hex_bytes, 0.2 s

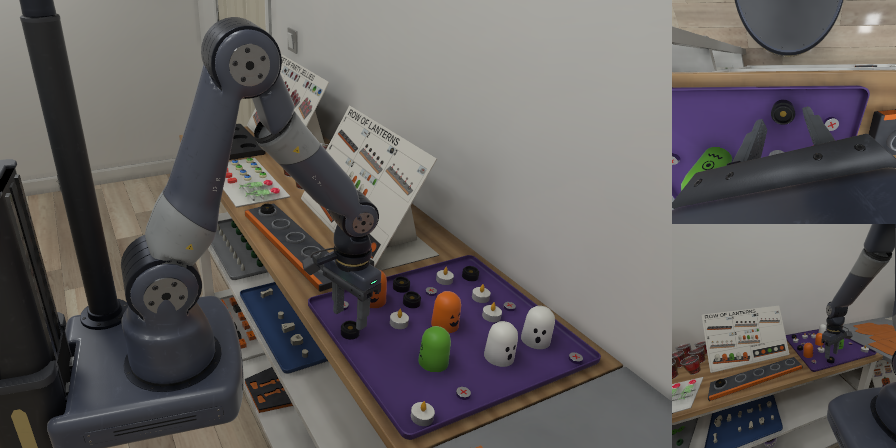R 43 687 875, 0 100 0, -67 0 74, 54. Base. Camera 738, 1 48 87, 100 -2 0

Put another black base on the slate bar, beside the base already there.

80E7EE834800800800817800800800
